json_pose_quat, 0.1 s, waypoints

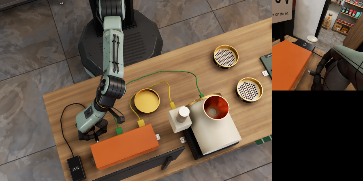R 735 -267 26, 28 1 -96, 5 -100 0, 0, tips 23 41 129, 26 66 132, 8 54 76, -13 51 68. Base. Camera 1010 -159 1187, -33 8 -94, 30 95 -2
{"arm": {"position": [0.735, -0.267, 0.026], "rotation": [0.001, -0.990, -0.024, -0.142], "gripper": 0.000, "thumb": [0.023, 0.041, 0.129], "index": [0.026, 0.066, 0.132], "middle": [0.008, 0.054, 0.076], "ring": [-0.013, 0.051, 0.068]}, "base": [0.000, 0.000, 0.000]}

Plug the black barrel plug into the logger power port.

{"arm": {"position": [0.754, -0.265, 0.026], "rotation": [-0.001, -0.990, -0.007, -0.140], "thumb": [0.023, 0.049, 0.125], "index": [0.027, 0.059, 0.127]}}
